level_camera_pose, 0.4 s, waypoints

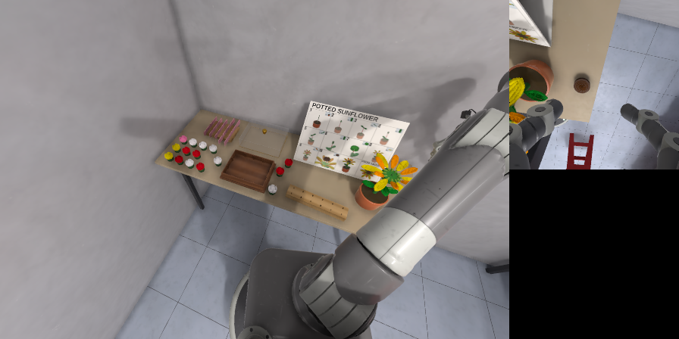R 714 555 441, -2 99 -16, 98 -2 -22, 75, tips 0 -53 176, 30 125 157, 0 45 178, -30 121 161. Base. Camera 812, 0 81 59, 100 0 0
R679639360498599484598498478075t500500500i500500500m500500500r500500500 B500500500

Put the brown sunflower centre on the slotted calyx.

R682654355490597480588499452067t500505500i500498501m500496500r500503497
